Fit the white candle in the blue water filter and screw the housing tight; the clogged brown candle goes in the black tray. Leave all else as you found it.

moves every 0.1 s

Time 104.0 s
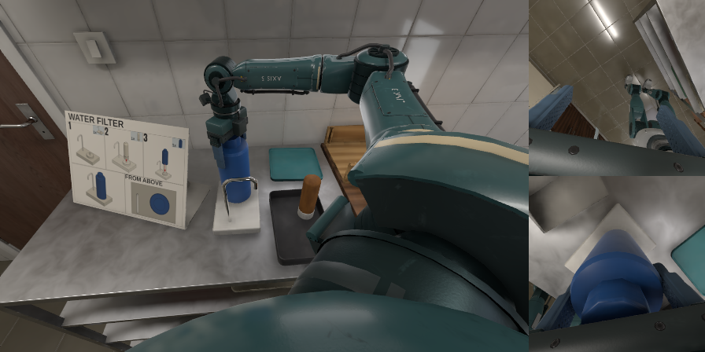C542 R478591370500600500549500587092e551533353 L369512224500600500567500574110e409485167 E452543

R498503500
R497503500
R495503500
hold
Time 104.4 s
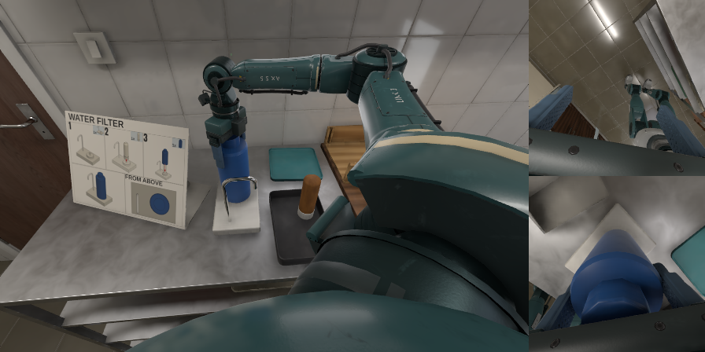C542 R477591370500600500548500587092e550533353 L369511224500600500567500574110e409485167 E452543

R496503501
R497502501
hold
R497503501
hold
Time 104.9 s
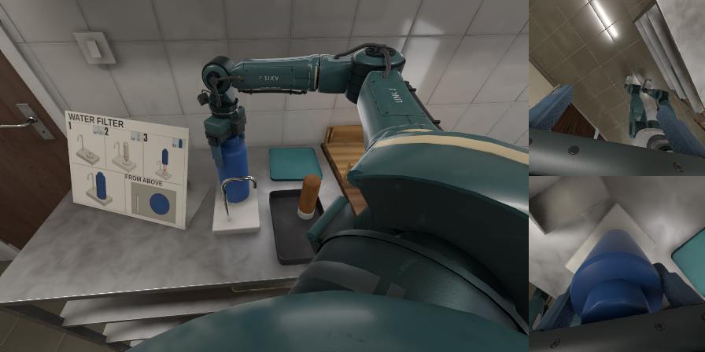C542 R477591370500600500548500588092e550533353 L369512224500600500567500574110e409485167 E452543

R497503502
R497503503
hold
R499503503
hold
R499503503
